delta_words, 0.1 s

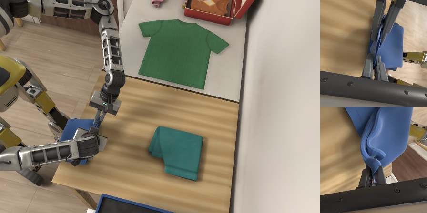R -194 957 411, -13 83 55, -93 -29 22, 8. L -181 959 468, -36 80 -47, -93 -29 22, 6. Base. Camera 1836, 7 86 50, 100 -8 0

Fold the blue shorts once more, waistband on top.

R right 9 down 20 near 3 tipaway 0 close 1 L right 10 down 19 near 2 tipaway 0 close 1 B500500500
